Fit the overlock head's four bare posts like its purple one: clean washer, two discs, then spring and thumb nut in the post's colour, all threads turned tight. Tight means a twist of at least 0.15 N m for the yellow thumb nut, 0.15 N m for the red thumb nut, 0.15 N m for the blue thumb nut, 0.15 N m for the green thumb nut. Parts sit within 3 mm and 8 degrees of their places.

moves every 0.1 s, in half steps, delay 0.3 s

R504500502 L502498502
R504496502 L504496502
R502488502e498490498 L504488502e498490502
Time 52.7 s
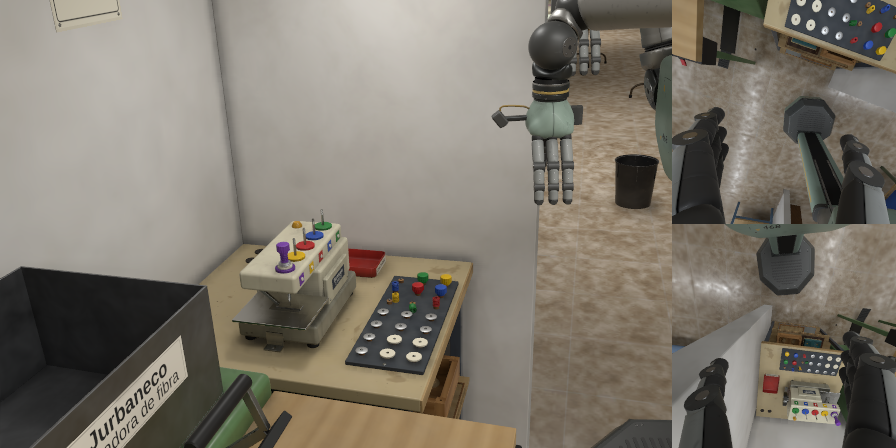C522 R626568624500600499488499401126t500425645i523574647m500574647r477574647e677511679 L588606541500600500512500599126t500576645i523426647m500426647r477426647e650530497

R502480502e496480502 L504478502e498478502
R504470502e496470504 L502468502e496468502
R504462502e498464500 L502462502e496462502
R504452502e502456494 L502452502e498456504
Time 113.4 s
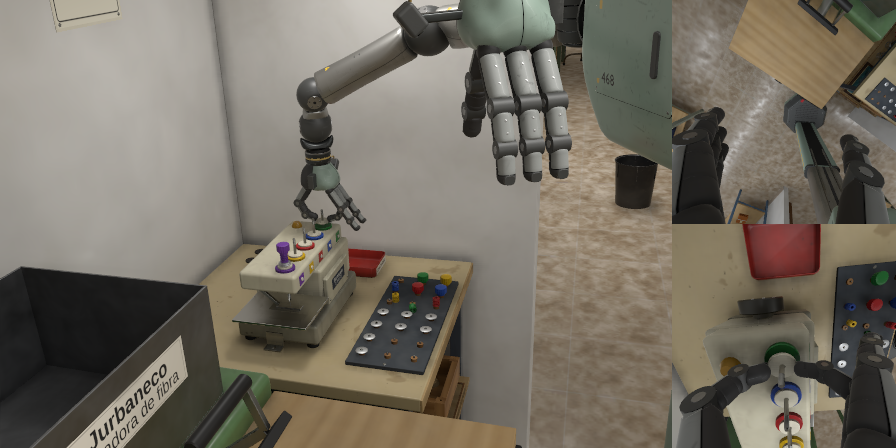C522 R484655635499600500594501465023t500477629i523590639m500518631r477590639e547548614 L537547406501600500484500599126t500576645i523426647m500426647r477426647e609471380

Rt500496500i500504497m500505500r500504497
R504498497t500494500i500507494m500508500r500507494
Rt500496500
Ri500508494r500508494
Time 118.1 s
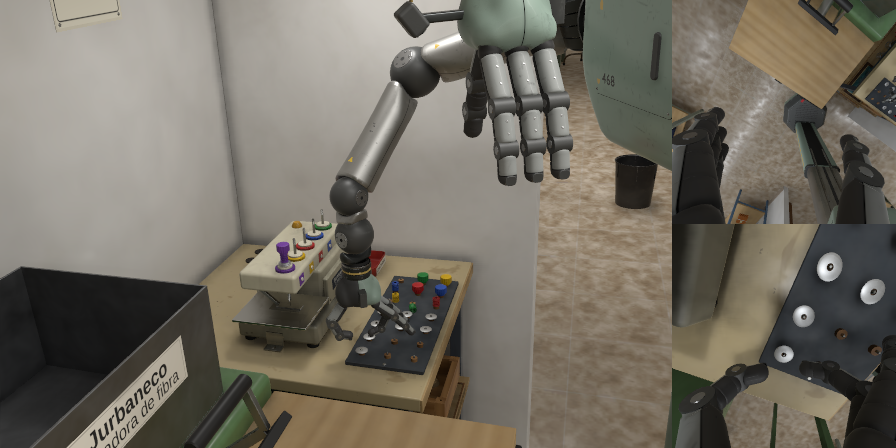C522 R501694564499600500599501517031t500475629i523602629m500523631r477602629e538566595 L537547406501600500484500599126t500576645i523426647m500426647r477426647e609471380

R502512500t500503500m500495500
R502506500m500495500
Rt500504500m500495500
R502500500t500504500m500495500
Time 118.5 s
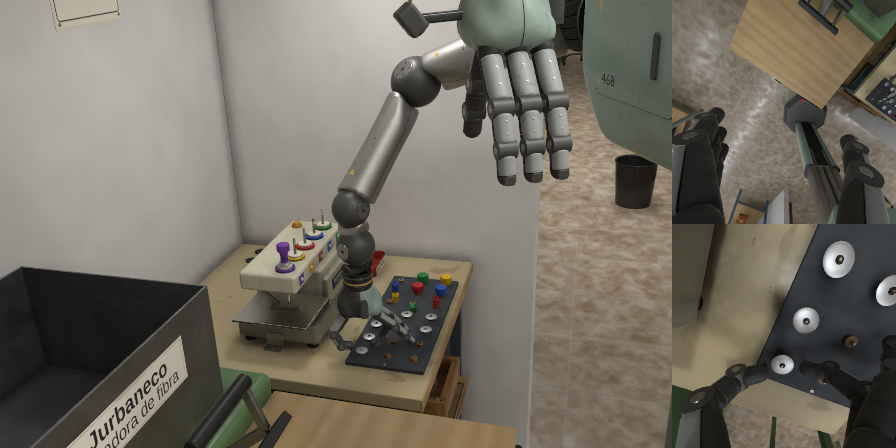C522 R501699564499600500599501517030t500475629i523602629m500523631r477602629e538569593 L537547406501600500484500599126t500576645i523426647m500426647r477426647e609471380

Rm500495500
Rt500503500m500495500
Rt500499499m500499499
Rt500501498i500498502m500496497r500498502
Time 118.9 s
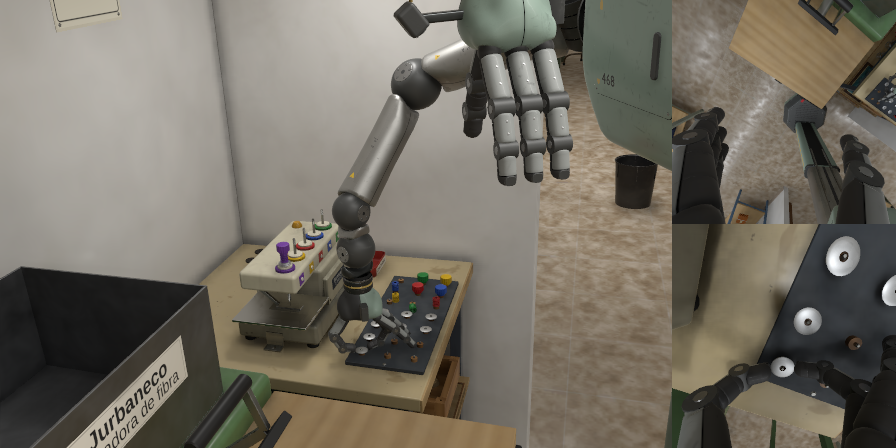C522 R501700564499600500599501517020t500479629i523602629m500517631r477602629e538569593 L537547405501600500484500599126t500576645i523426647m500426647r477426647e609471380

Rt500502498i500497503m500495497r500497503
Rt500504498i500495504m500495498r500495504
Ri500494505r500494505
R502494502t500505498i500494505m500494498r500494505
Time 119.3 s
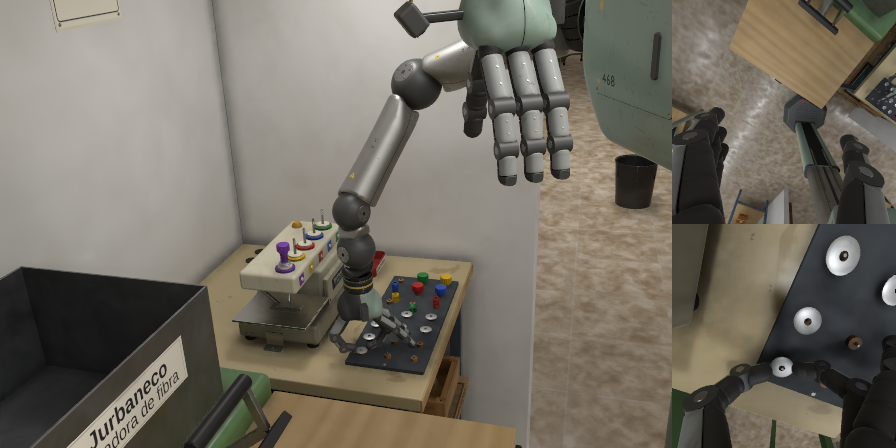C522 R501700564499600500599501517018t500479629i523602630m500515630r477602630e538569593 L537547405501600500484500599126t500576645i523426647m500426647r477426647e609471380

R502490502t500504499i500494505r500494505
R500484500i500493505r500493505
R502478500i500493504m500495498r500493504e494484501
R502468500i500494504r500494504
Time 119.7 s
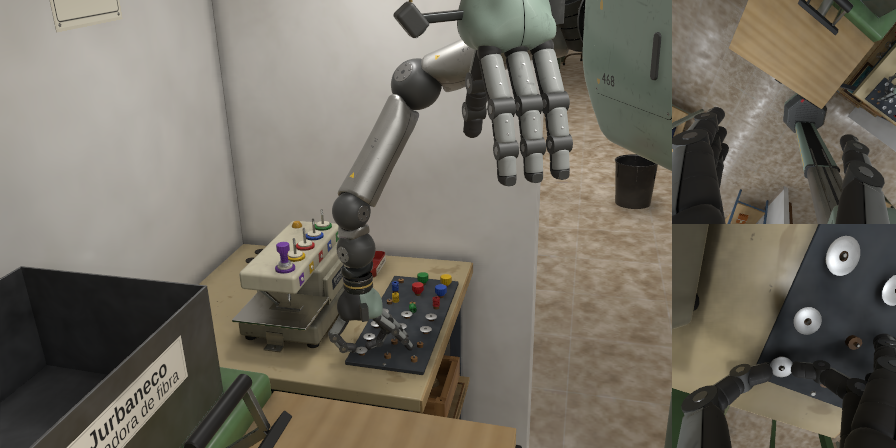C522 R501700564499600500599501517018t500479629i523596635m500515630r477596635e538569593 L537547405501600500484500599126t500576645i523426647m500426647r477426647e609471380

R500454500500502500500i500494503r500494503
R499432504500508498500i500495503r500495503
R493410507500514500500t500503499i500497502r500497502
R490402512500516500500
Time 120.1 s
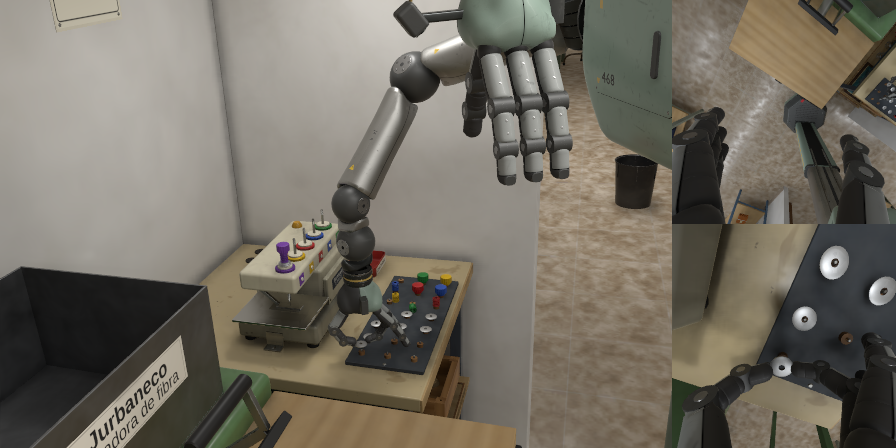C522 R501694564499600500599501517017t500479629i523588640m500515631r477588640e538564596 L537547405501600500484500599126t500576645i523426647m500426647r477426647e609471380

R489400514500516500500i500501500r500501500
R485398515500518500500t500503498i500501499m500496498r500501499
R485398515500518498500e511448526
R483398518500518498500e508448519
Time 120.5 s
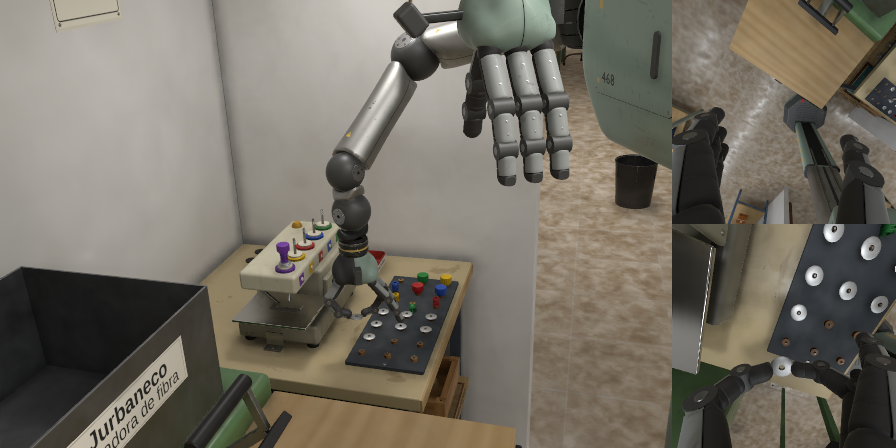C522 R500675566499600500600501507017t500479629i523585642m500515631r477585642e541552605 L537547406501600500484500599126t500576645i523426647m500426647r477426647e609471380

R478400523500518500500
R468412533502516500500
R457424543502516498500
R441446554500516500500
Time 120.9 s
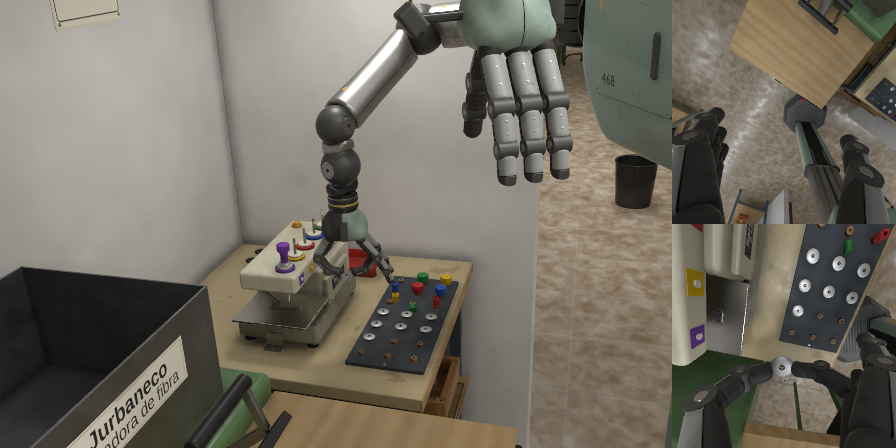C522 R496653570499600499600501493017t500479629i523585641m500515631r477585641e544541611 L537547406501600500484500599126t500576645i523426647m500426647r477426647e609471380

R433468564500518500500
R430488569500518500500
R433500564500516500500
R450504548502516500500
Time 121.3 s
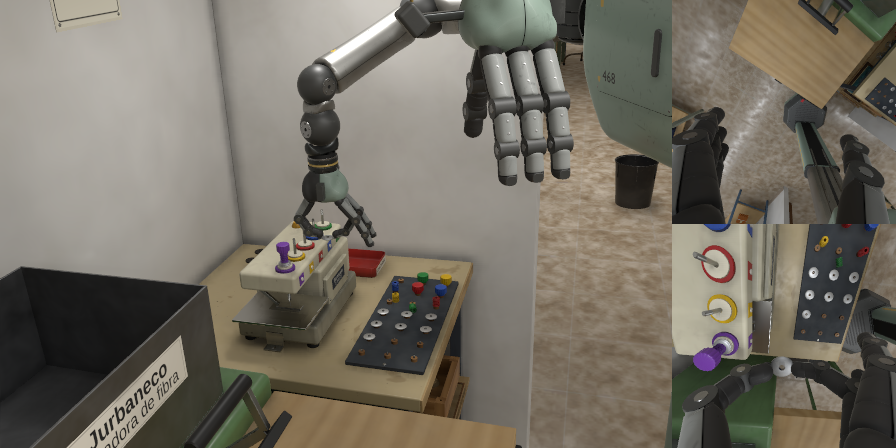C522 R485639580499600500598501480017t500479629i523586641m500515631r477586641e543537611 L537547406501600500484500599126t500576645i523426647m500426647r477426647e608471380

R469502530502516502500
R483500518
R492498510500504502500
R499498504
